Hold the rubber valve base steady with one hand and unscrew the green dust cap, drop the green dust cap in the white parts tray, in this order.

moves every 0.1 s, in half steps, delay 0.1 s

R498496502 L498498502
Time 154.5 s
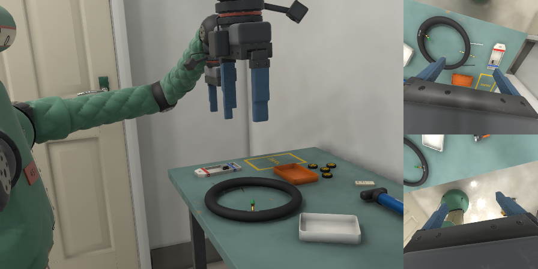C513 R512532400500600500529500404110e427481306 L507555519500600500471500596110e455553620

Le497490503
Le490460508
Le482442515
Le480440514
Le481444512
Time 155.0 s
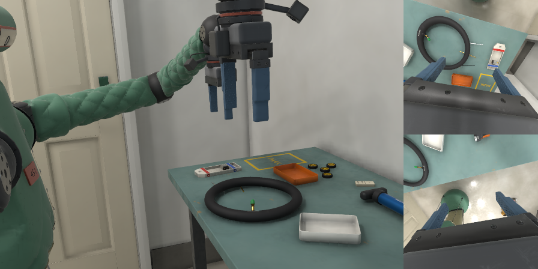C513 R512531400500600500529500404110e427481306 L507555519500600500471500596110e452545623

Le479438510
Le480438506
Le480444506
Le481442502
Le482440498
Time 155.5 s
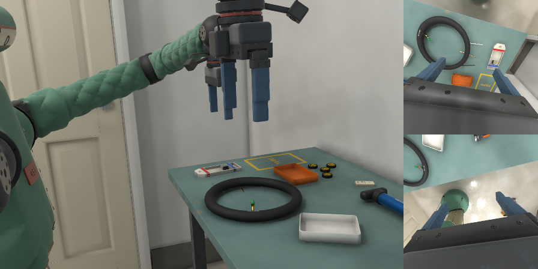C513 R512531400500600500529500404110e427481306 L507555519500600500471500596110e446527626

Le483442494
Le481444494
Le481444492
Le482442490
Le483442486
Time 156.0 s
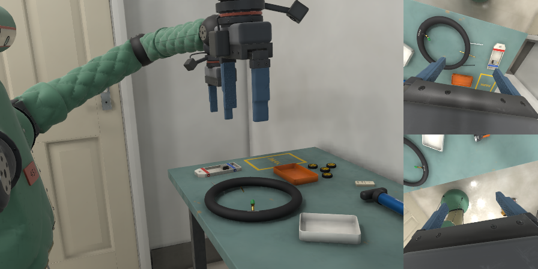C513 R512531400500600500529500404110e427481306 L507555519500600500471500596110e439510625

Le487452487
hold
hold
hold
hold
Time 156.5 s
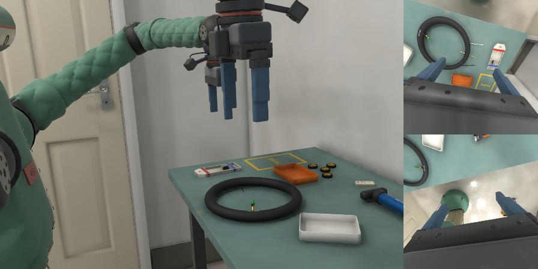C513 R512531400500600500529500404110e427480306 L507555519500600500471500596110e436500623

hold
R501510515499502504460 L499504494496520499460e511514498
R506524530498502508460 L505512487490544500460
R514538548499504512460 L510522484484564498460
R520544558499506514460 L515528481482578496460e529566509
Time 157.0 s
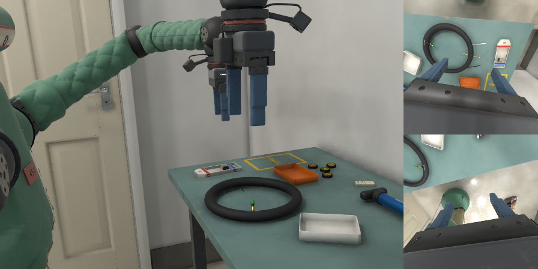C513 R513535404496600499528500404074e430478309 L508557517499600495493505600089e437503624

R521548562498506518500 L515530477479586493460e529570507
R519544560500506516500 L514528472477586491463e530574505
R519544560500506516500 L514528474479586485500e528578504
R519542560498506516500e591498561 L514526474479586483500e526578502
R519542560498506516500e597520552 L515526477478584481500e524576501
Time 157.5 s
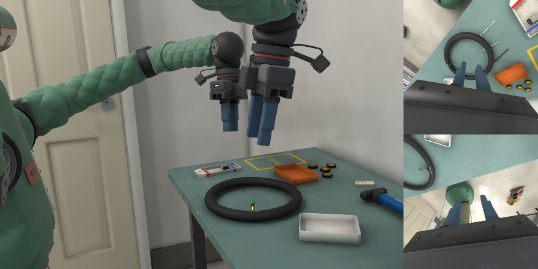C513 R520549421479598498522503402045e447469326 L513565510498597477567518572022e443521626

R521546560498506516500e602534549 L516528475477584476500e523580499
R523546563498506518500e604548548 L516528475476584472500e523582499
R521542562498504516500e601554545 L515526477476580470500e519578496
R519544562498504516500e595550552 L515526477476580468500e518580494
R519542560498506516500e590550555 L513526476477578464500e516580491
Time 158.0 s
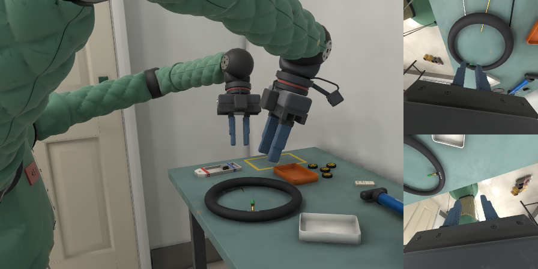C513 R526562437464593497516503401045e472478338 L518574504495591460600505499022e448541627

R519544560498506516500e587554558 L510526474476578462500e514582491
R519548560496506518500e585558560 L510526474474578459500e513584489
R519548560496506518500e579552567 L510526474473574455500e511584486
R517548559498506516500 L510526472474572453500e510584484
R512550558497504516500 L505526470474570451500e508584481
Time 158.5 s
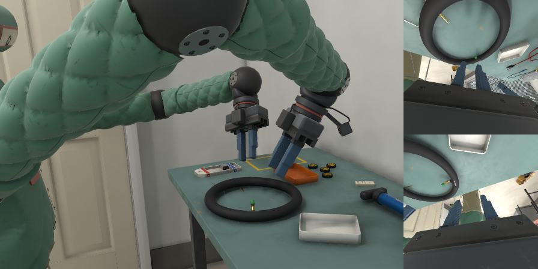C513 R532575453449586496510502401045e492490352 L522581496493582444569463438022e450561625

R507552551497504516500 L502524472474566451500e504582482
R503552544497504514500 L499520475476558452500e502574482
R497546530497504512500 L499518477481548459500e502566482
R492532517498504508500 L496512483486534470500e501548486
R490522506499502506500 L496506489490522479500
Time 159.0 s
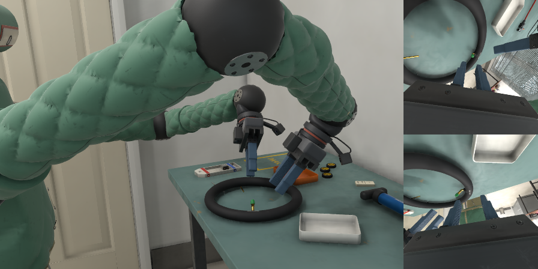C513 R534589465437578496507500400045e504497367 L523588489492573432507432427022e451580621

R491508502 L495500495494510488500
hold
R498496502
L500498502500500500500
R498498502
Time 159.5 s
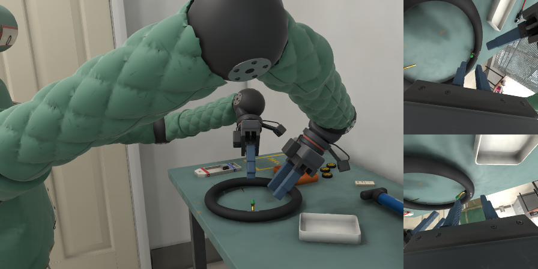C513 R533591465436577496506500400045e505499368 L523589488492571430497429429022e451584621

hold
hold
R498494502 L496494501
R495494503
L496494501
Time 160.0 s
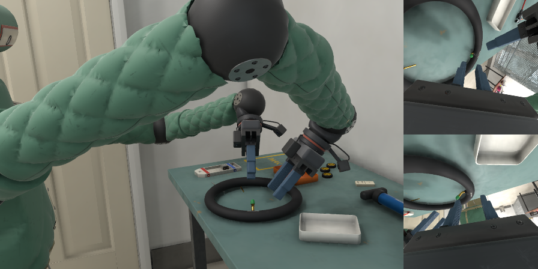C513 R533591465436577496506500400045e505499368 L523589488492571430497429429022e451584621

hold
R498496500
hold
Le502496498
Le500474508
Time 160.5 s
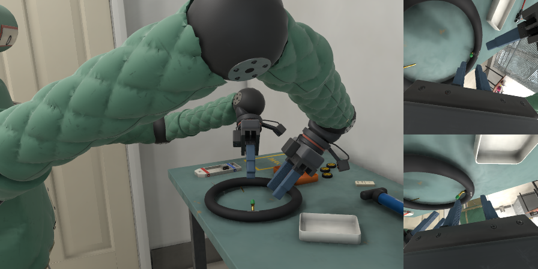C513 R532591465436577496506500400045e505499368 L523588488492571430497429429022e451583621

Le502456511
Le502454509
Le503452507
Le501464506
hold
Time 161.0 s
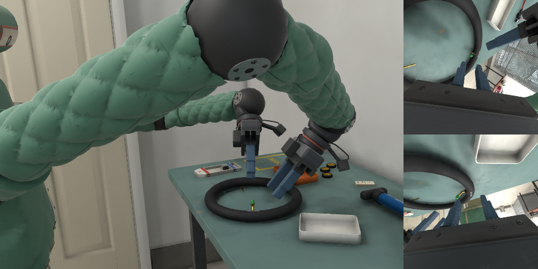C513 R532591465436577496506500400045e505499368 L523588488492571430497429429022e450571624

hold
hold
R490510500 L497504495498510491500
R482524500 L497510487498518481500
R476538499 L496516481496526472500
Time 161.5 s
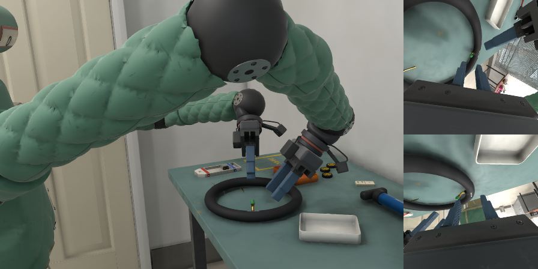C513 R531593465436577496506500400045e505499368 L523589487492571430490429430022e450570624

R472546498 L495518476495532466500e513536478
R476544497 L497518477495532466500e513528480
R482534498500498500500 L496514481496528470500e510524484
R488524499 L495512487499520479500e507528485
R491514502 L497506493499512487500e504522491
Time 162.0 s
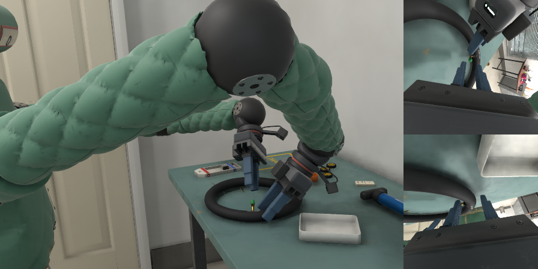C513 R526604464436576495507500400045e507503368 L522594481492571430453435440022e453576621

L498502498499506494500
L498498500
R498496500
hold
R498498502500500500460
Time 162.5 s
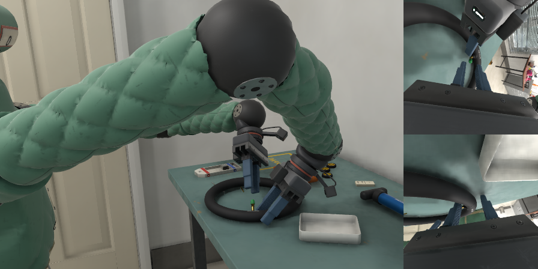C513 R525606464436576495507500400045e507504368 L522595481493571430448437442022e453578620

R498498502500500500460
R498496502500500498460
R498496502500500498468
hold
hold
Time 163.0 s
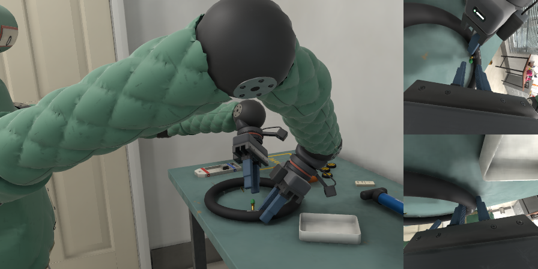C513 R525606465436577496507500400025e507504368 L522595481493571430448437442022e453578620

hold
hold
hold
hold
L496508489
L495518478500498500500
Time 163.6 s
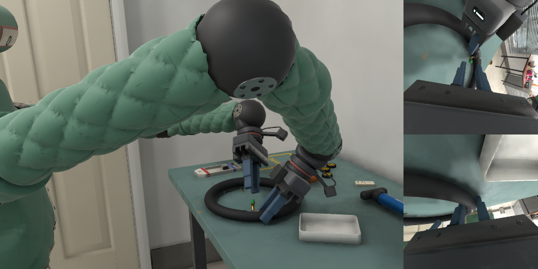C513 R525606465436577496507500400025e507504368 L522595481493571430448437442022e453578620

L495522474
L497520477500498500500
L495514485
L497506493
L498500498
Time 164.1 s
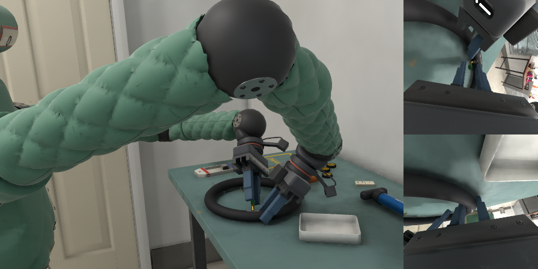C513 R525606465436577496507500400025e507504368 L522601475493571430449437441022e456581616

hold
hold
L498496500500500500478
hold
hold
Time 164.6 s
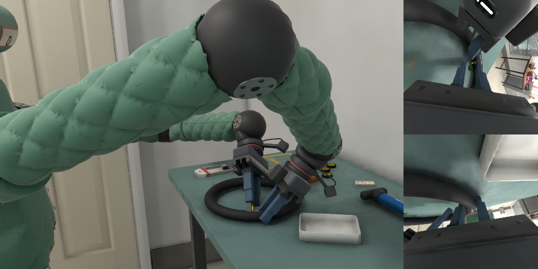C513 R525606465436577496507500400025e507504368 L522601474493571430449437441022e456581616

hold
hold
hold
L496496501500482516500e500496502
L496496501504450548500
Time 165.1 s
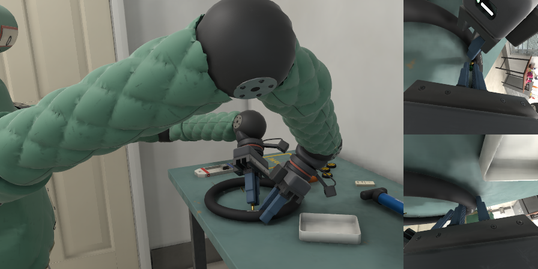C513 R525606464436577496507500400025e507504368 L522601474493571430449437441009e456581616

L498496502507428569500e503472503
L498498502508424576500
L498496502507422577500e506468499
L496496501507422577500e503462505
L496494499508424576500
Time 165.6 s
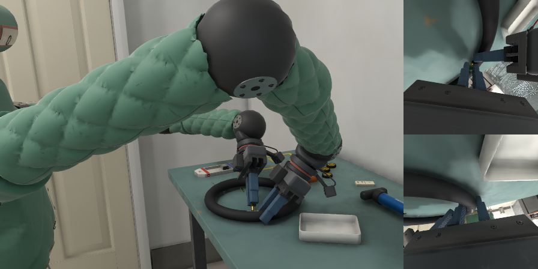C513 R525606464436577495507500400025e507504368 L522602474494571430533435431009e456572618

L496496499508424576500e504464501
L498496500508422576500
L498496500508422576500e505464497
L498496500507420577500e505458497
R498498502 L496496499506422575500
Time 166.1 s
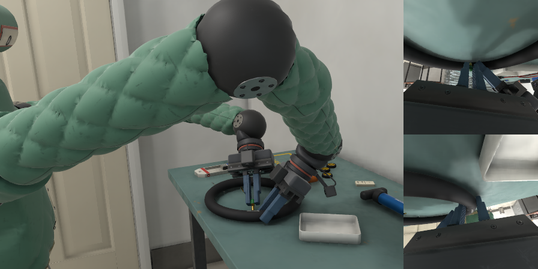C513 R525606464436577495508500400025e507504368 L522602474493572431598491481009e457558618

L496496499506422575500e506460491
L498494502508422576500
L498496502508424576500e507446485
L498496500508424576500
L498494500508422576500
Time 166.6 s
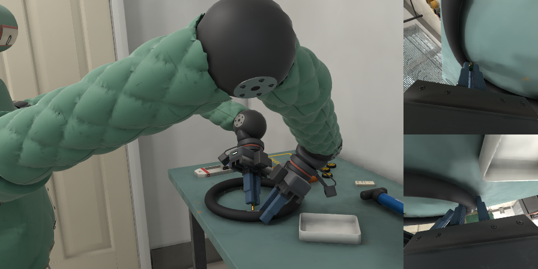C513 R525606464436577495507500400025e507504368 L522602474492572431567555550009e457542617

L498494502508422576500e503448484
L498494502508424574500
L498494502508422576500e506444475
L497494503508422576500
L497494503508422576500e502444472
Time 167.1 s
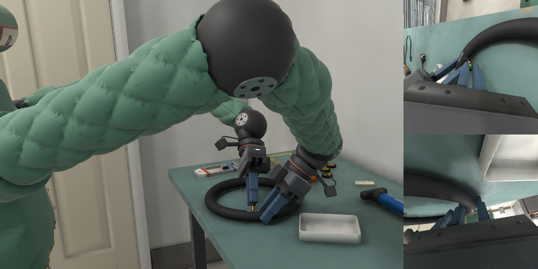C513 R525606464436577496507500400025e507504368 L522601474492571430471565570009e458524612

L497494503508422576500
L499492504508422576500e504446466
L499492504508424574500e504446462
L499494504507428569500e504470474
L497496503505438559500e504496491
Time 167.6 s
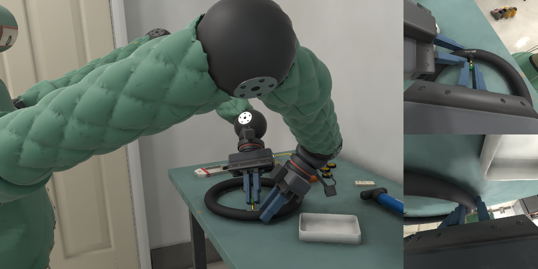C513 R525606465436577496507500400025e507504368 L522601475492571430403512523009e457505603

L497494505503466533500
L497494505
hold
hold
L497494503498502498515
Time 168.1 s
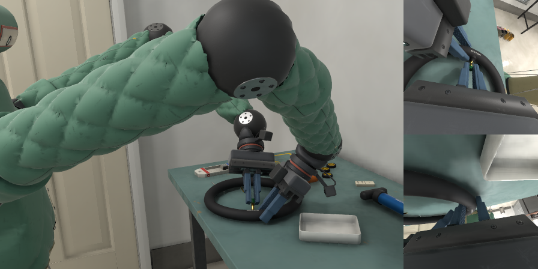C513 R525606465436577496507500400025e507504368 L522601475493571430402484494009e457502601

L497494503498502498509
hold
hold
hold
hold
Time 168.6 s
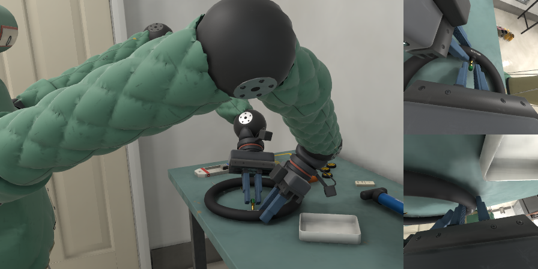C513 R525606465436577496507500400025e507504368 L522601475493570429401484494018e457502602

L498498502499512487500e508542518
L498498500495542458500
L498498502492568435500
L498498502492576424500
L498498500492576424500
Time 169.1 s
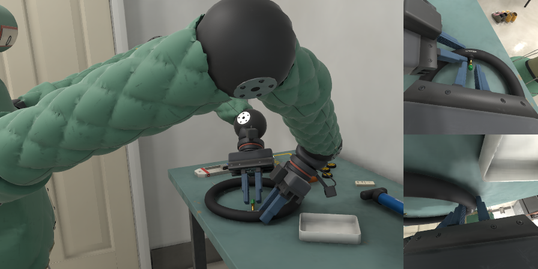C513 R525606464436577495507500400025e507504368 L522601475492571430406519529018e457513608

L496498499491580422500e508594526
L496500499491578422500
L498498500490576424500e507584516
L498498500492578424500
L498498500492578424500
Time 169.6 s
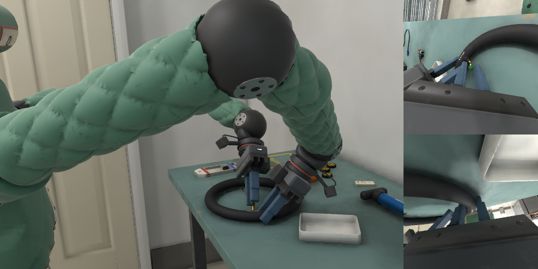C513 R525606464436577496507500400025e507504368 L522601475492571430483568571018e457533615

L498498500490576424500e505576505
L498498500490576424500
L496498499492576424500
Re510512512 L496498501493578423500e502570500
L498498502491578422500e500560500
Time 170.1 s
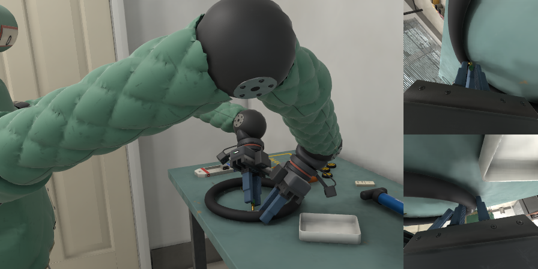C513 R525606464436577496507500400025e507504368 L522601474493572431575549544018e457552618

L498498500491580422500
L498498500491578422500
L498496500492576424500e502554492
L498496502492578424500
L498496500492578424500e500554492
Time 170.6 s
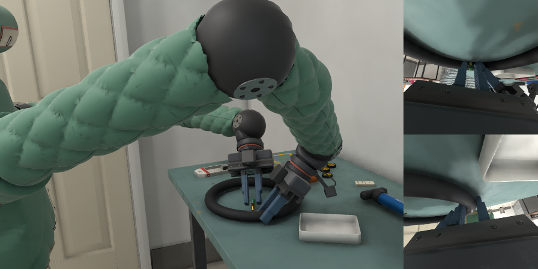C513 R525606464436577496507500400025e507504367 L522601474494572431595482473018e457566618

L498500500490576424500e500552490
L498498502491578422500
L498496502491578422500e498548491
L498496502491578422500
L498496500491578422500e501542486
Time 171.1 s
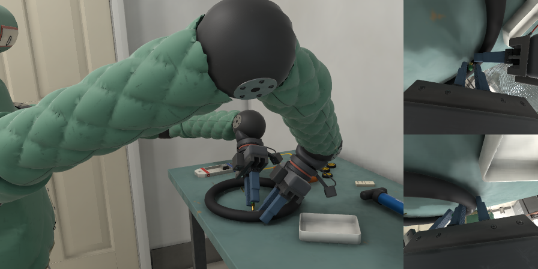C513 R525606464436577496507500400025e507504367 L522601474494571430521432430018e456578617

L498498500491578422500
L498496500492566435500
L496500501496536464500
hold
hold
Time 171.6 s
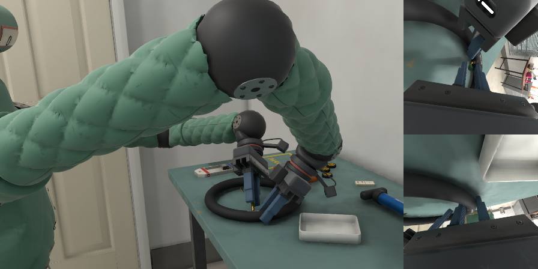C513 R525606464436577496507500400025e507504367 L522601474493570429450437442018e455586615

L498496500500500500482
hold
hold
hold
L496496501500498502500
L498496502503474525500e504486499
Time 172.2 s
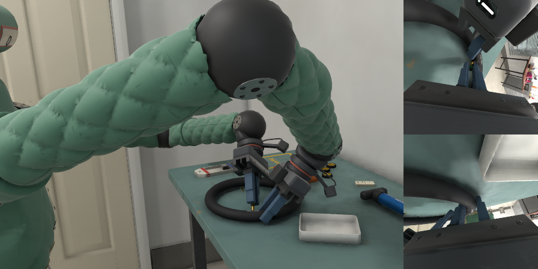C513 R525606464436577495507500400025e507504367 L522601474494570429450437441009e455586615

L498496502506442557500
L498496502509426572500
L496496501508424576500e506472501
L498496502508424576500
L498496502507422577500e506468501
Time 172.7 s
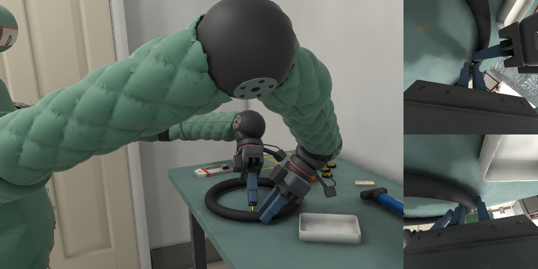C513 R525606464436577495507500400025e507504368 L522602474494571430518432429009e456579617

L498496502508424576500
L496496501508422576500e503466503
L496496499506422575500
L498496502508422576500e504464501
L498496502508424576500
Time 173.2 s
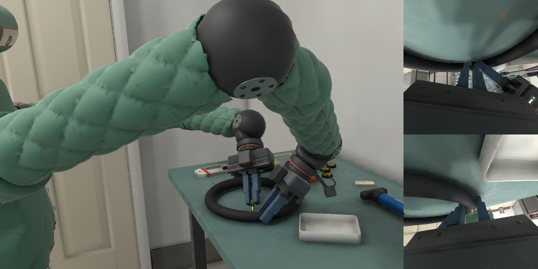C513 R525606464436577495508500400025e507504368 L522602475494572431594480472009e456568618

L498496500508422576500e504458499
L498496500506422575500
Re510510512 L498494500506424575500e505460495
L498496502508424576500
L498496502507422577500e507450489
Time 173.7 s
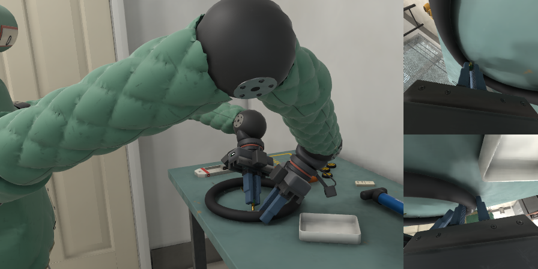C513 R525606464436577495507500400025e507504368 L522601475493572431571553547009e457551618

L496496501508422576500
R498496502500500500500 L498494502508422576500
L498494502507422577500e505454487
L498494502508424576500
L498494502508422576500e504444480
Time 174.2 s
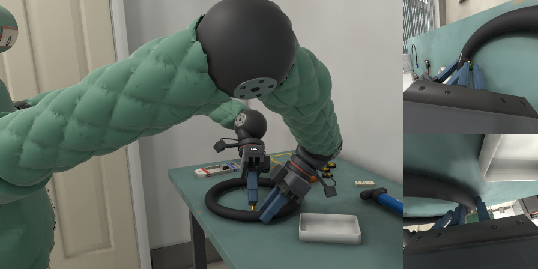C513 R525606464436577495507500400025e507504368 L522601475492571430485568571009e457537616

L497494503508422576500
L497492503507422577500e504440474
L497494503508424574500
L497494503508424574500
L497494503508424574500
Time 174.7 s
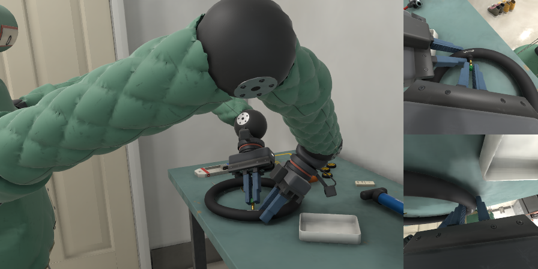C513 R525606465436577495507500400025e507504368 L522601475492571430407521531009e457517610

L497494503505448550500e504466474
hold
hold
hold
L497494503500500500514
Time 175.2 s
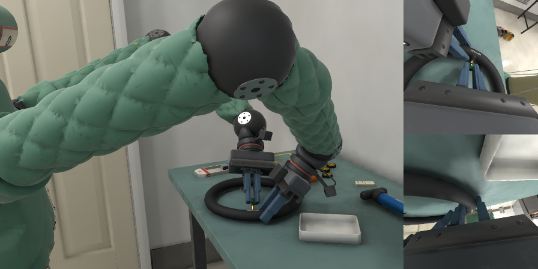C513 R525606465436577496507500400025e507504368 L522601475493571430401484494009e457507605

L497494503500500500509
hold
L498496502498502498500
hold
hold
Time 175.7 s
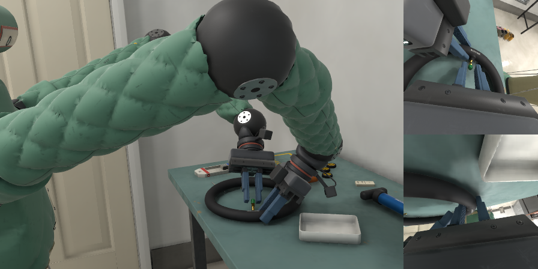C513 R525606464436577495507500400025e507504368 L522601475493570429401484494018e456507605

L496498501498512489500e510538510
L496498499496538462500e510576529
L498498502493562439500
L500498502491572428500
L500498500492574424500e509588523
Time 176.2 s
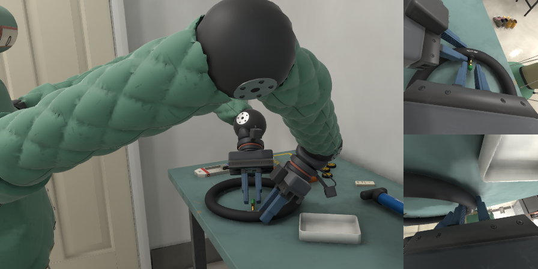C513 R525606464436577495507500400025e507504368 L522601475492571430403510521018e457519611

L496498499490576424500e509582516
L496498499490578424500
L498500500491578422500
L498498500492576424500e507578506
L498498502493578423500
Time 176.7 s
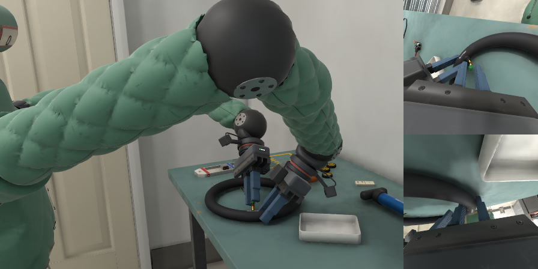C513 R525606464436577495507500400025e507504368 L522601475492571430468565569018e457539617

L496498499491578422500e503572503
L496500499491578422500
Re510512512 L498498500491580422500e503568497
L498498500492578424500
L498496500492578424500
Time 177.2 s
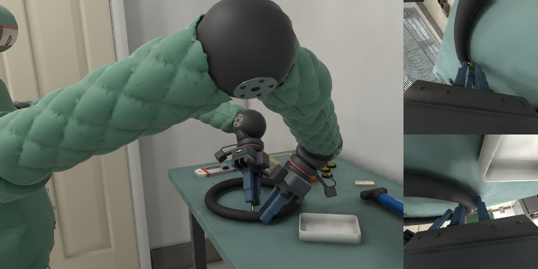C513 R525606464436577495507500400025e507504368 L522601475493571430565556551018e457555618

L498496502491578422500e502562492
L498496502491578422500
L498496502491578422500e499550494
L498498500492576424500
L498498500492576424500e500548492
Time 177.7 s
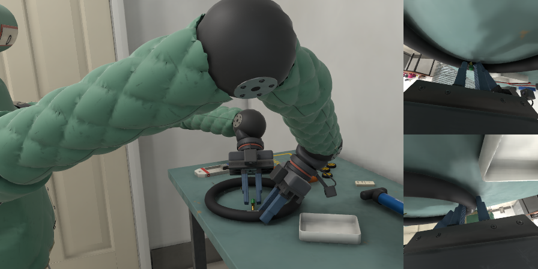C513 R525606464436577495507500400025e507504368 L522601475493571430598492482018e456569618

L498498500491578422500
L498496502490576424500e498550489
L498496502492576424500
L498498500493578423500e501540488
L498498500490578424500
